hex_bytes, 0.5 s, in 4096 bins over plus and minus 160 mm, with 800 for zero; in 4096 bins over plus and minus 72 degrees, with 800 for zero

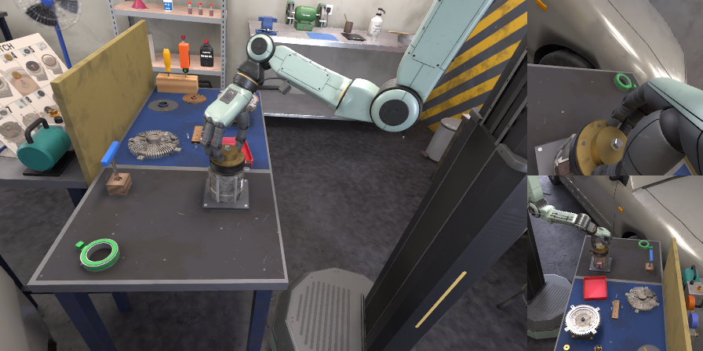R -58 420 651, 0 100 0, -70 0 -71, 51, tips 19 19 149, 31 89 150, 8 89 150, -13 48 79. Base. Camera 582, 6 61 79, 100 -9 0

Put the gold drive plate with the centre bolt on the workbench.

7F57FE7D3800800800B7F8299E377A7E77037D27F47087AC8008017B3800800800
